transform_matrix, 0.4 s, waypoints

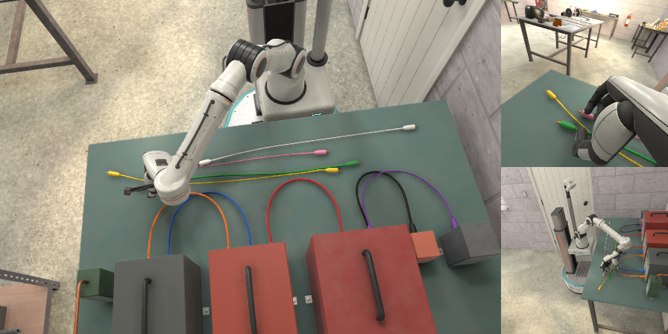R 447 -539 855, 3 -42 -91, -100 -7 0, 18, tips 24 38 155, 24 94 157, 9 62 105, -14 57 94, -30 55 84. Base. Camera 963 -173 2021, -40 -1 -92, 13 99 -7
matrix: 0.061 -0.998 0.028 0.447 -0.904 -0.067 -0.422 -0.539 0.422 0.001 -0.906 0.855; gripper: 0.018; thumb: 0.024 0.038 0.155; index: 0.024 0.094 0.157; middle: 0.009 0.062 0.105; ring: -0.014 0.057 0.094; little: -0.030 0.055 0.084
base: 0.000 0.000 0.000

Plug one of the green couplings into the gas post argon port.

matrix: 0.064 -0.998 0.027 0.448 -0.904 -0.069 -0.421 -0.553 0.422 0.003 -0.907 0.843; gripper: 0.017; thumb: 0.024 0.040 0.155; index: 0.024 0.093 0.157; middle: 0.009 0.061 0.105
